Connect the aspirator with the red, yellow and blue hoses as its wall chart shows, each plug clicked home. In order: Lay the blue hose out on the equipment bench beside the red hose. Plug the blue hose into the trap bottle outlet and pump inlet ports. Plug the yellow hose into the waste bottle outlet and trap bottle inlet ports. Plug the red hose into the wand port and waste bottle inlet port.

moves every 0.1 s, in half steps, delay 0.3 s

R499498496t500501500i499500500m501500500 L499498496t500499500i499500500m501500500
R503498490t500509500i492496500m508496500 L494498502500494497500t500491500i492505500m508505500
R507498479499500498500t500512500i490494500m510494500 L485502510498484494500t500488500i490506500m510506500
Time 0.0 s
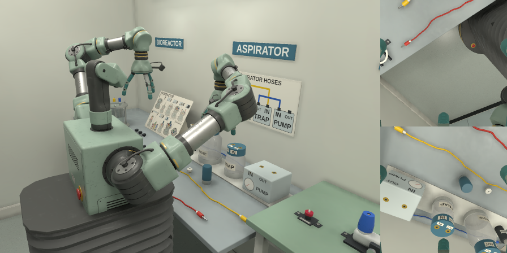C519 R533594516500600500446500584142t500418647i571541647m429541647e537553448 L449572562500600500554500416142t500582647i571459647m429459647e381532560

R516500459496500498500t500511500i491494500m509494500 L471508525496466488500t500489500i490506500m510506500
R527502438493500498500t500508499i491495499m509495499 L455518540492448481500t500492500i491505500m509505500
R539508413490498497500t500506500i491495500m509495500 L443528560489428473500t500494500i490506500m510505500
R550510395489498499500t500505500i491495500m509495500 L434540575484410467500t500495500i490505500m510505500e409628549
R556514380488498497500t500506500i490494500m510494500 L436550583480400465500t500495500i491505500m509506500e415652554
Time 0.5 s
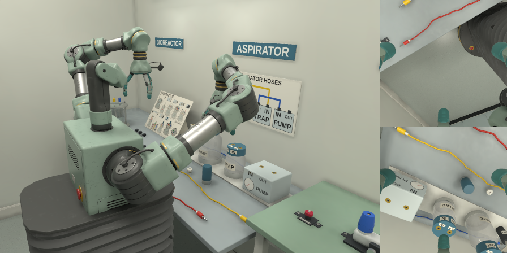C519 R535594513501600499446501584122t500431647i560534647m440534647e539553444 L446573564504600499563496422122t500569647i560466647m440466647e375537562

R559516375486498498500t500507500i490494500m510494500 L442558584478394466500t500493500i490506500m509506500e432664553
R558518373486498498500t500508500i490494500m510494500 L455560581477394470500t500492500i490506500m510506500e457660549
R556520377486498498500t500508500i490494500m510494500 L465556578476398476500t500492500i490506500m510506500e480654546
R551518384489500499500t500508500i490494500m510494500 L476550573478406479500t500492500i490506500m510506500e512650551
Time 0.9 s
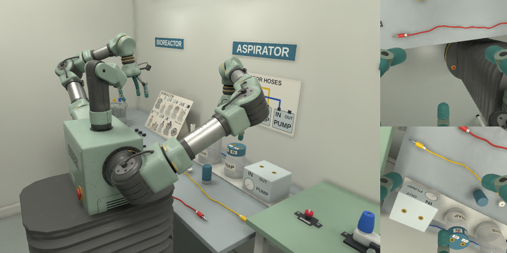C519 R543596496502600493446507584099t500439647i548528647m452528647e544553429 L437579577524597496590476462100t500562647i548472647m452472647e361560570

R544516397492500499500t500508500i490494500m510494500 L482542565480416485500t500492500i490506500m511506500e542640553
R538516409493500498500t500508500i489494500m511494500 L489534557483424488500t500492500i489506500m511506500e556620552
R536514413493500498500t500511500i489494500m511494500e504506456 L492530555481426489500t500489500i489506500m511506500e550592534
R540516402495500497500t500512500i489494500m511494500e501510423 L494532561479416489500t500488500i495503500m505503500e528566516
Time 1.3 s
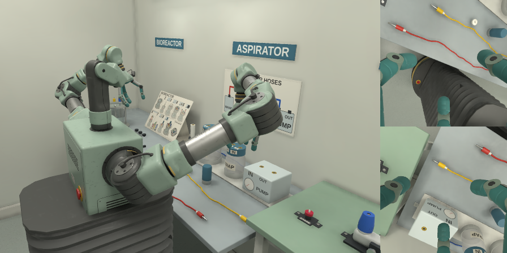C519 R552600476503599486445514582074t500449647i536521647m464521647e547553414 L431589590539592502590461519074t500552647i536479647m463479647e360586579

R545518386495500497500t500512500i489494500m511494500 L494536571476404489500t500488500i496503500m504502500e511546504
R551520374495500494500t500512500i495497500m505497500 L495538578474394490500t500488500e499526498
R553520370495500494500t500513500i496497500m504497500 L499536580473390491500t500490497i485508495m515508495e496510498
R553522370497502492500t500512500 L502536580474388493500t500497500i499500500m501501500e492488496
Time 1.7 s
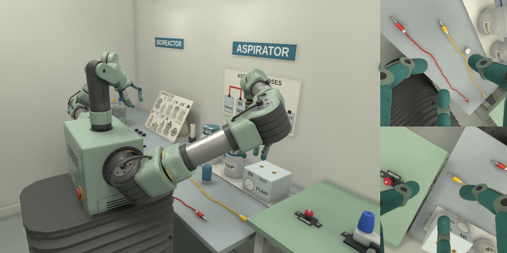C519 R559603462504598482445517582046t500462647i524514647m476514647e547555400 L431594601543590510569460560050t500538647i526485647m474485647e367599583

R551522371497502492500t500509496i486492493m514492493 L506536579473386495500t500499500e489466496
R548524370498502491500t500503500i499500500m501500500 L507536576478384497500t500500501e487438493
R545524373498500491500t500501501i502501501m498501501 L504534570479386499500e490412490
R540526382498500491500 L501530563484394500500m499499500e496400488
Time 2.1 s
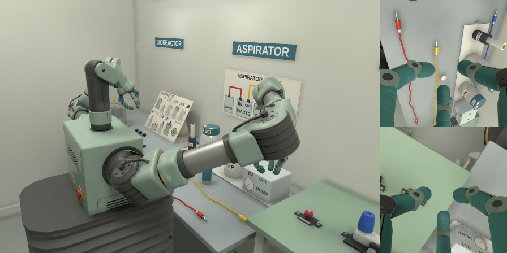C519 R567606441507598480446521582027t500477647i518510647m482510647e545558382 L431601615538590521518470594033t500529646i520488646m480489646e366599582

R532522396497500492500 L499520554490406500500
R524516420 L497512541496428501500
R515512445 L497508528497448500500
R508506471 L497504515498470501500
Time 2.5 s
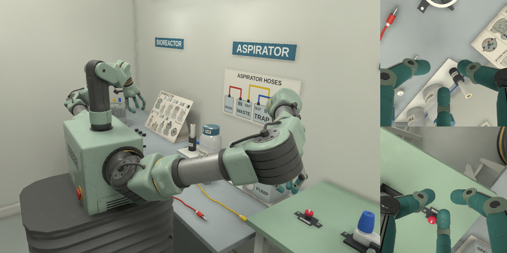C519 R575611421512597479448524582024t500479647i517510647m483510647e540564367 L431607627521593529459481589039t500528647i524486647m476486647e364584581

hold
R499498496 L497498500500496500500
hold
hold
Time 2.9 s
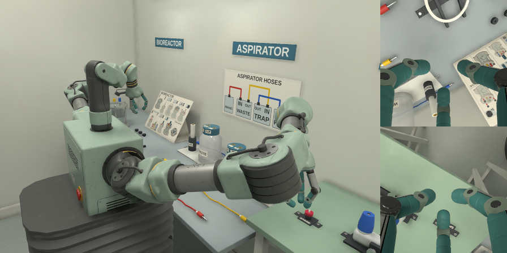C519 R578613412513597478448526582025t500480647i518510647m482510647e538566362 L431609632512594532435483574039t500528647i524486647m476486647e367578581

hold
hold
hold
R498496497 L495496497
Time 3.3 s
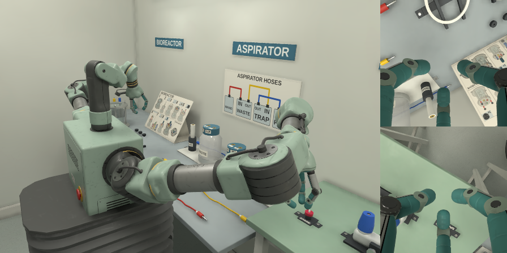C519 R578613412513597478448526582025t500480647i518510647m482510647e538566362 L431609632511594532434483573039t500528647i524486647m476486647e366578581

L495494497
hold
hold
hold
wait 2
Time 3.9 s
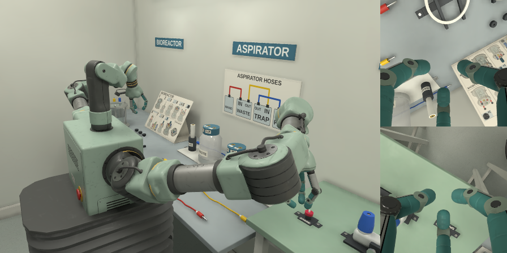C519 R578613411513597478448526582025t500480647i518510647m482510647e538566362 L430608632511594532434483574039t500528647i524486647m476486647e366578580

hold
L495498497
L492498499500498500500
L487500500
L484500502500496500500e492504496
L481502502499496498500e492502496
L480504503499496498500e492502496
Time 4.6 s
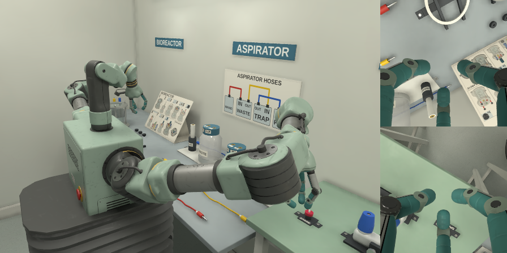C519 R578613411513597478448526582025t500480647i518510647m482510647e538566362 L430608632511594532434483573039t500528647i524486647m476486647e366579580

L478504502499494498500e493506498
L477506503499494498500e489510496
L475508504499494498500e489510496
L475510504499494498500e490514497
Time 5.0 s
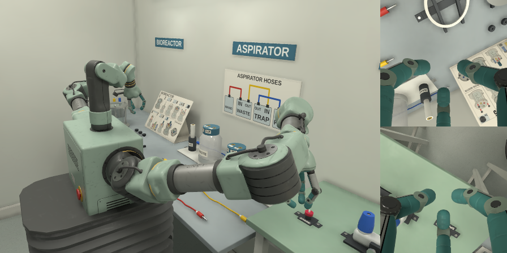C519 R578613411513597478448526582025t500480647i518510647m482510647e538566362 L427609633511594532432484572039t500528647i524486647m476486647e364580580

L475512504499494498500e490516497
L474512503498494497500e492518499
L474514503496494498500
L477516503496494498500
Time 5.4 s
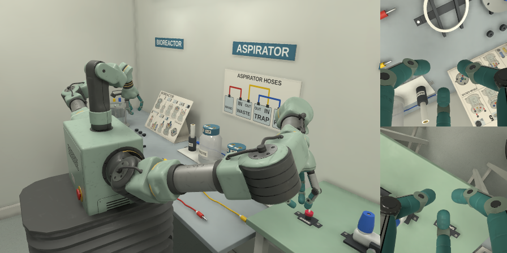C519 R578613411513597478448526582025t500480647i518510647m482510647e538566362 L423611634511594531430485569039t500528647i524486647m476486647e362582579

L481518502496494498500e496522501
L486520501e497526502
L488518501496496498500e501528504
L491518502496498498500e501526504
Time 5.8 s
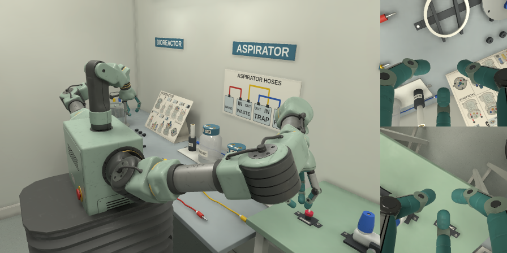C519 R578613412513597478448526582025t500480647i518510647m482510647e538566362 L420614635511595530427488567039t500528647i524486647m476486647e361585579

L496518501496498498500e501526504
L500518500e506524508
L503516500499500498500e507522509
L506514501499500498500e510520510
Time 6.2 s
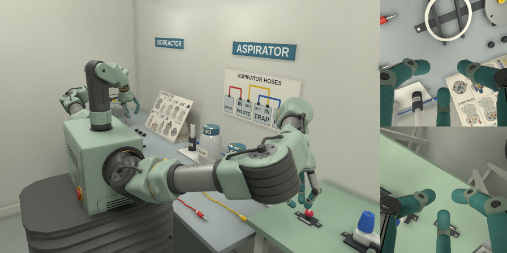C519 R578613412513597478448526582025t500480647i518510647m482510647e538566362 L418617636512595528426490566039t500528647i524486647m476486647e360589579

L508510501e514518512
L511508501497500500500e517516512
L514504502e520514512
L515502503500502500500
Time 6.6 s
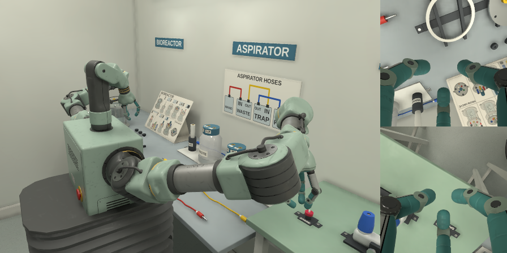C519 R578613412513597478448526582025t500480647i518510647m482510647e538566362 L419620636513595527426492566039t500528647i524486647m476486647e361592580

L517498502
L517494502501504502500
L515490503e521504511
L515488503502502503500e524506511
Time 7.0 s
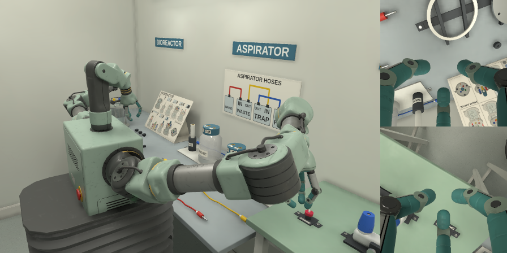C519 R578613412513597478448526582025t500480647i518510647m482510647e538566362 L422621637513596526426492567039t500528647i524486647m476486647e364594582

L514486502504502502500e521504511
L512486503
L511484501504502502500
L510482503505500503500
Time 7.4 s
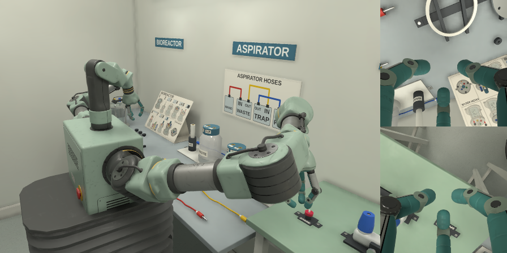C519 R578613412513597478448526582025t500480647i518510647m482510647e538565362 L425620638512596527427490568039t500528647i524486647m476486647e367594583

Re501500504 L507480502505500503500e507474502
Re501500504 L505480503505500503500e503468500
L502480503e500466497
L498480504504500502500e502466496
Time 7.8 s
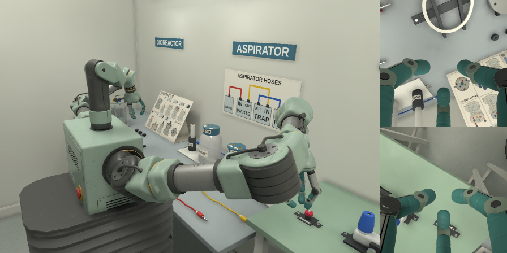C519 R578613412513597478448526582025t500480647i518510647m482510647e538566362 L427618639511595529428487568039t500528647i524486647m476486647e370595585

L498476504504500502500
L497476505
L497478502504498502500
L497482502504498502500
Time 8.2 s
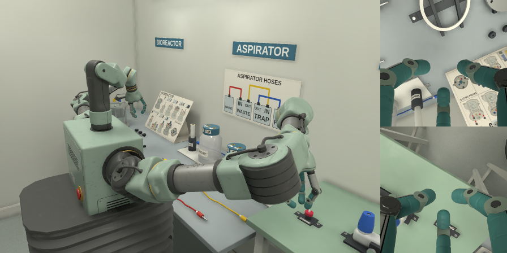C519 R578613411513597478448526582025t500480647i518510647m482510647e538566362 L428616639510595531428486568039t500528647i524486647m476486647e371592585

L497488500
L499490498
hold
L499494498
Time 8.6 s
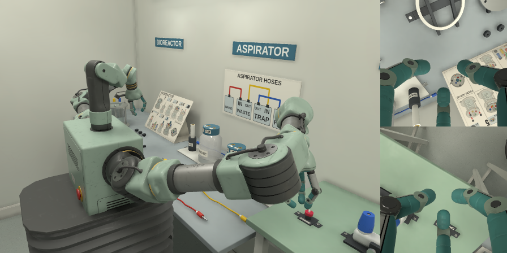C519 R578613411513597478448526582025t500480647i518510647m482510647e538566362 L427613640509594533428483567039t500528647i524486647m476486647e371590585

hold
hold
hold
B500501499
B498506492
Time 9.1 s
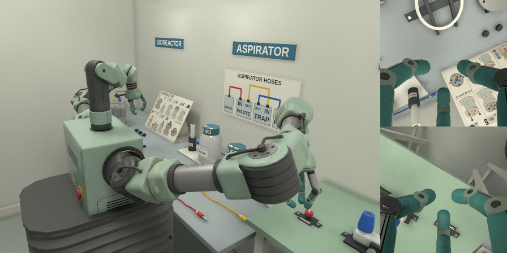C519 R578613412513597478448526582025t500480647i518510647m482510647e538566362 L427613640509594533428483567039t500528647i524486647m476486647e371590585

B495514480
B492525465
R493492501500500497500 B490534453
R492492503 B488543442
L495502504500500500500 B486549434
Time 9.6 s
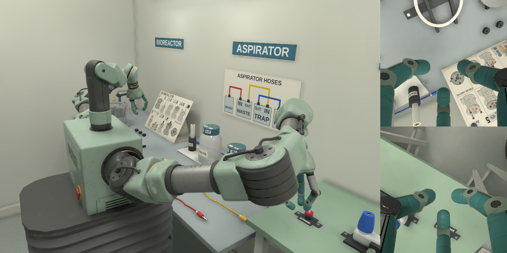C519 R574613408512597478451525583025t500480647i518510647m482510647e529566360 L432612642510594533430483570039t500528647i524486647m476486647e374590591

B485554426
B485558421
B485560418
B485561417
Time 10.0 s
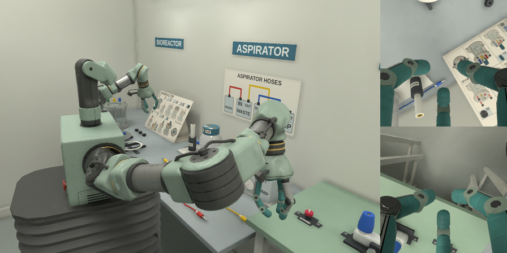C519 R551612397509597476466526590025t500480647i518510647m482510647e497566357 L449613652515594531443483580039t500528647i524486647m476486647e385590612

B485559419
B485556423
B486551431
B487545439
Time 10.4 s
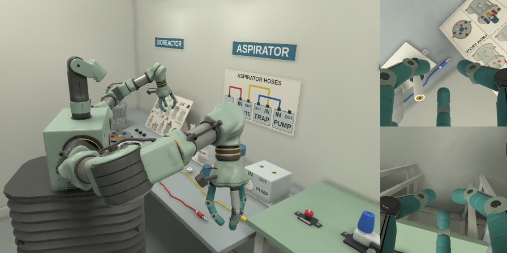C519 R518612389504597474487526596025t500480647i518510647m482510647e457566362 L478613660522594526463483591039t500528647i524486647m476486647e407590636

B489537449
B492528460
B495518474
B497509487
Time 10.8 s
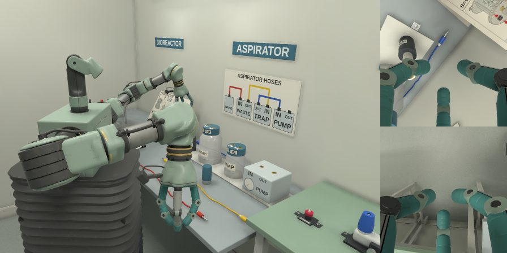C519 R490612388499597474506526596025t500480647i518510647m482510647e426566372 L501613662526594522481483597040t500528647i524486647m476486647e426589650

hold
hold
hold
hold
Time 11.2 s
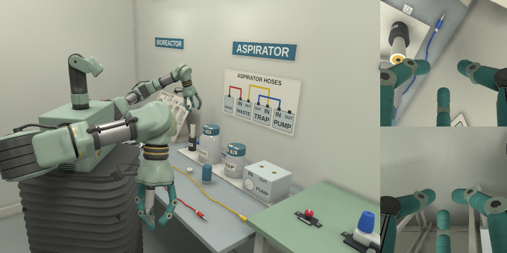C519 R481612388497597474512526596025t500480647i518510647m482510647e418566375 L510613661527594520487483598040t500528647i524486647m476486647e432589653

hold
hold
hold
hold
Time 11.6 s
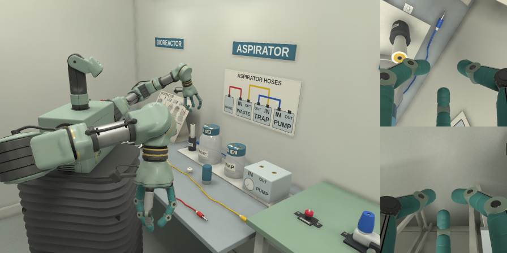C519 R481613388497597474512526596025t500480647i518510647m482510647e419566375 L510613660528594520487483598040t500528647i524486647m476486647e431590653

L505504506498498501500
L512516519497494505500
L527534537492488509500
R498498501 L540550550488484514500
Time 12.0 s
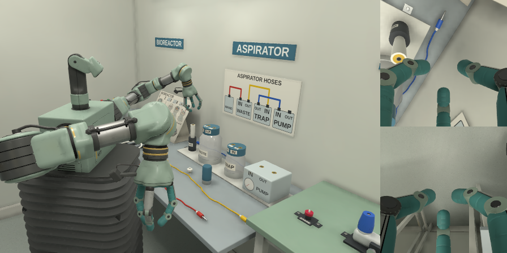C519 R481613388497597474512526596025t500480647i518510647m482510647e419566375 L510613661528594520487483598040t500528647i524486647m476486647e431590653

L547568560487480516500
R500498503 L548580561485480517500
L540588550487484516500
R498498501 L530590538489488511500
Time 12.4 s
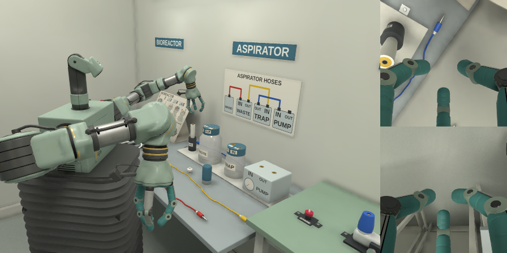C519 R481612388497597474512526596025t500480647i518510647m482510647e419566375 L515620668519597516480488597040t500528647i524486647m476486647e438588651

L516592523492494509500
R499500498 L507592512493496508500
L504592505493500508500
R500500500 L502590503492500506500
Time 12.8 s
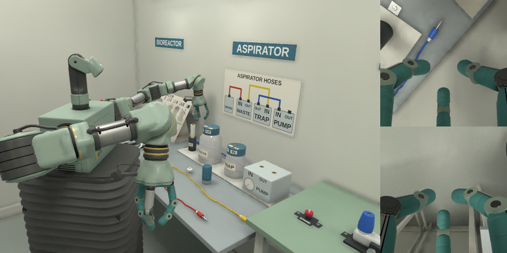C519 R481613389497597474512526596025t500480647i518510647m482510647e419566375 L521636675510599510473493596040t500528647i524486647m476486647e449589646

L501584502494500505500
L501574502494500505500
R498498501 L500556500
L500538500497500502500
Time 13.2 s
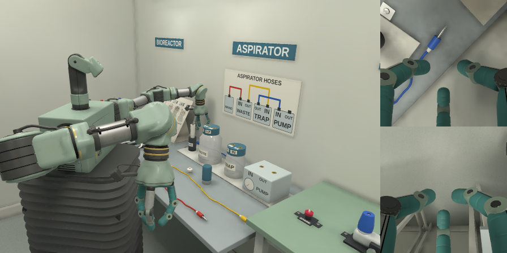C519 R481613389497597474512526596025t500480647i518510647m482510647e419566376 L522651676506600506473496596040t500528647i524486647m476486647e454594644

L499518498
hold
hold
hold
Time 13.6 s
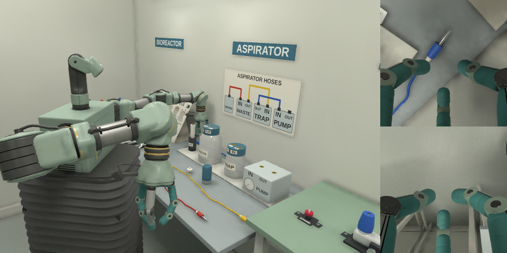C519 R482613389497597474512526596025t500480647i518510647m482510647e419566376 L522660676504600504473497596040t500528647i524486647m476486647e457598642

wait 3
L498496497
hold
hold
L499496498
hold
hold
L496508495
L493522495
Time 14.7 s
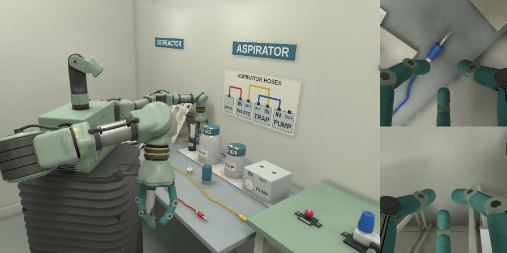C519 R482613389497597474512526596025t500480647i518510647m482510647e419566376 L522660676504600504473497596040t500528647i524486647m476486647e457598642

L492544493500498500500
L492556493
L493556495
L498546497500498500500
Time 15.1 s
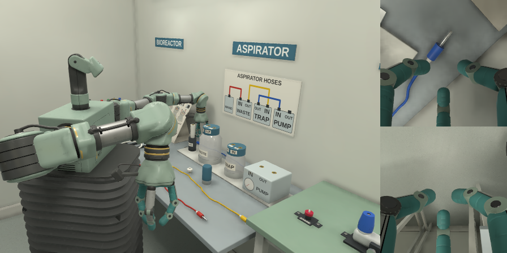C519 R482613389497597474512526596025t500480647i518510647m482510647e419566376 L522662676504600504473497596040t500528647i524486647m476486647e456599643

L500534500
L504524502
L501518502
L501514502
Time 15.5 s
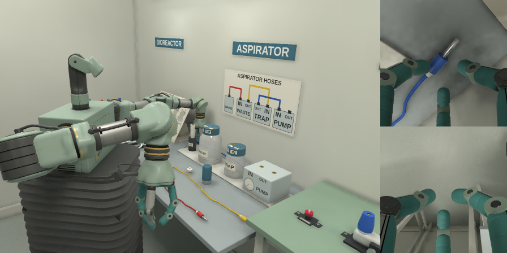C519 R482613389497597474512526596025t500480647i518510647m482510647e419566376 L522671675504600504472497596040t500528647i524486647m476486647e457603642

hold
hold
hold
Li501499501
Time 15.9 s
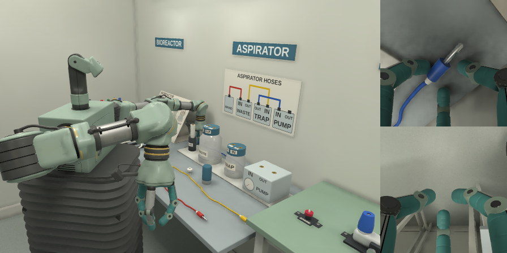C519 R481613389497597474512526596025t500480647i518510647m482510647e419566376 L522674675503600503472498596039t500528647i524486646m476486647e459605641

hold
hold
Lt500495500i498501501m505503500
hold
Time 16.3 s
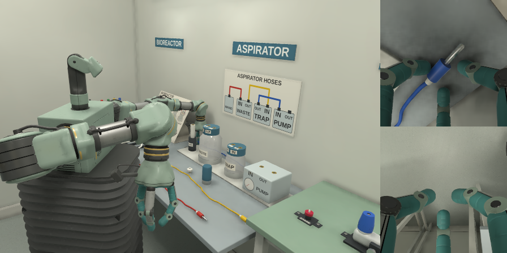C519 R481613389497597474512526596025t500480647i518510647m482510647e419566376 L522674675503600503472498596039t500528647i524487645m476486647e459605641

Lt500495500
Lt500495500i497501501m505503500
Lt500495500m505503500
Lt500495500i498501501
Lt500501500i502499501m505503500
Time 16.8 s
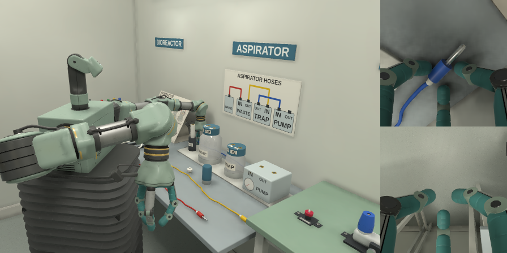C519 R481613389497597474512526596025t500480647i518510647m482510647e419566376 L522674675503600503472498596031t500523647i522488645m480489647e459605641

Lt500501500m505503500
Lm505503500
Lm505503500
Lm504503500
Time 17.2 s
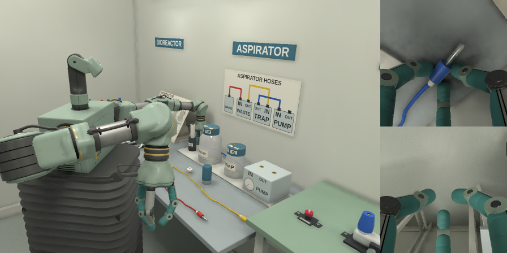C519 R481613389497597474512526596025t500480647i518510647m482510647e419566376 L522674675504600503472498596024t500520647i521488645m486492647e459605641

Lm505503500
Lt500497499i498500500m503502498
Lt500492496i491504497m509505494
Lt500487494i485507494m514508490
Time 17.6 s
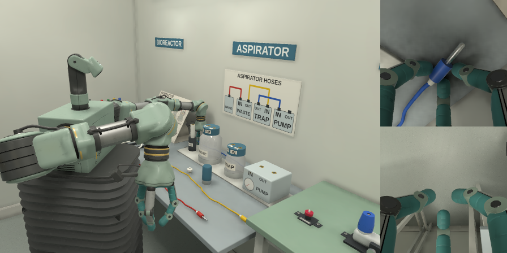C519 R482613389497597474512526596025t500480647i518510647m482510647e419566376 L523674675504600503472498596021t500520647i522488645m490494647e459605641

Li485508494m514507490
L498504501m514505492
Lt500496499i487507495m514502493
hold
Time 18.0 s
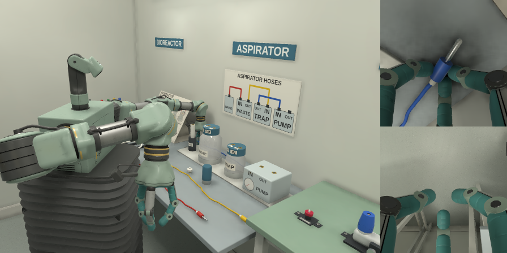C519 R482613389497597474512526596025t500480647i518510647m482510647e419566376 L522674675504600503472498596011t500511643i520489644m493500644e459605641

Lt500496498
Li487506495
hold
Lm514501492
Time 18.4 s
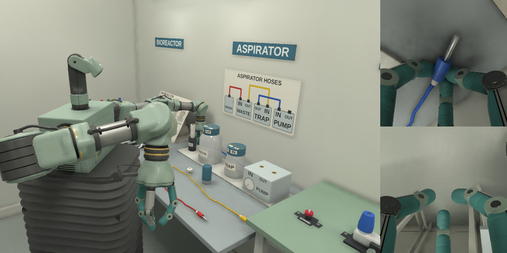C519 R482613389497597474512526596025t500480647i518510647m482510647e419566376 L522675675504600503472498596011t500511643i519490644m493500644e459605641

hold
L498502501
L498496501m514500493
L498486501
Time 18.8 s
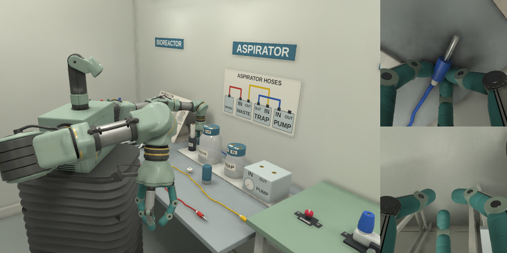C519 R482613389497597474512526596025t500480647i518510647m482510647e419566376 L522675675503600503472498596011t500511643i519490644m493500644e459605641

L499466498502504499500
L501438494503506498500i484507493
L501406489505510493500i485507493m513500493
L505382483507512492500
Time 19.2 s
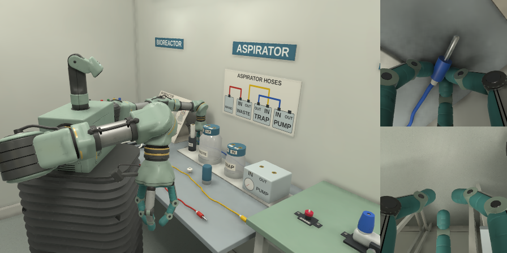C519 R482613389497597474512526596025t500480647i518510647m482510647e419566376 L523674676503600504472497596011t500511643i520490645m493499644e459604641

L509366475507516489500
L514360469510518487500
L519362457512518480500m513500494
L524366446514516476500
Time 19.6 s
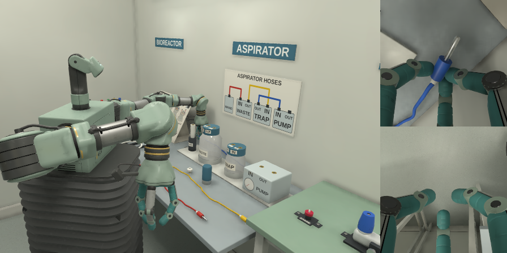C519 R482613389497597474512526596025t500480647i518510647m482510647e419566376 L524659674507600506477496597010t500511643i520490645m493499644e453597644

L529370434515512470500i484506493
L533374426517512466500
L535376419519510462500m514499494
L537380415519510462500i485507493e493476501
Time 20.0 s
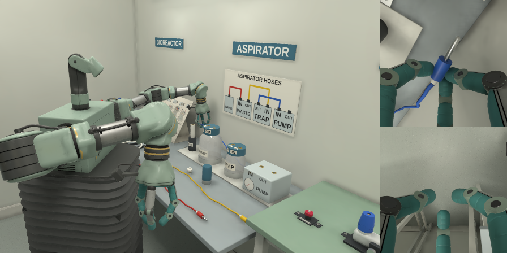C519 R482613389497597474512526596025t500480647i518510647m482510647e419566376 L528637667518598512486491599010t500511643i520490645m493499644e448591647

L539382413518510461500e502472496
L542386414513510462500
L545390411508508458500
L551396409502508458500
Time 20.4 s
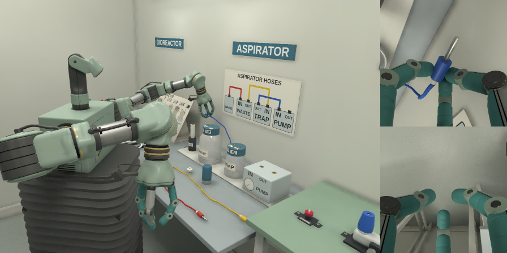C519 R482613389497597474512526596025t500480647i518510647m482510647e419566376 L534617655539590520489483598010t500510643i520489645m493499645e445587648

L555402406497506454500
L560410402491504453500i484507492
L563414399489504453500
L563414399486504453500
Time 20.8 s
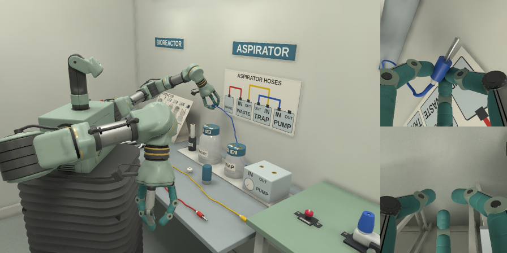C519 R482613389497597474512526596025t500480647i518510647m482510647e419566376 L543600640559577522489480597010t500510643i520490645m493499645e448584646

L565414398486504453500
L566414400484504451500
L566414400484502451500
L566414402484502451500
